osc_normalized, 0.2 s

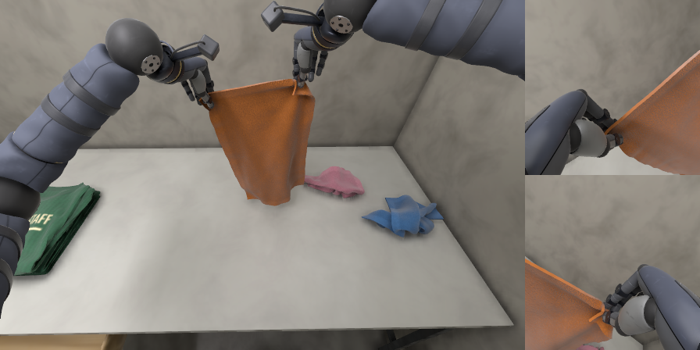R 650 -84 1287, 26 3 -97, 96 12 26, 0, tips 13 36 125, 21 52 126, 4 52 126, -12 47 121, -28 49 109. L 643 124 1238, 25 -19 -95, -96 7 -26, 0, tips 15 -40 125, 21 -52 126, 5 -51 126, -13 -47 122, -28 -49 109. Base. Head 0 45. Camera 132 0 1496, 71 0 -71, 0 -100 0

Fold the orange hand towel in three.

[0.005, -0.022, 0.039, 0.002, -0.001, 0.064, 1.00, 0.000, 0.000, 0.000, 0.000, 0.000, 0.000, 0.000, 0.000, 0.000, 0.000, 0.000, 0.000, 0.000, 0.000, 0.000, 0.019, 0.000, 0.155, 0.100, -0.011, -0.045, 0.99, 0.000, 0.000, 0.000, 0.000, 0.000, 0.000, 0.000, 0.000, 0.000, 0.000, 0.000, 0.000, 0.000, 0.000, 0.000, 0.000, 0.000, 0.000, 0.000, 0.000]
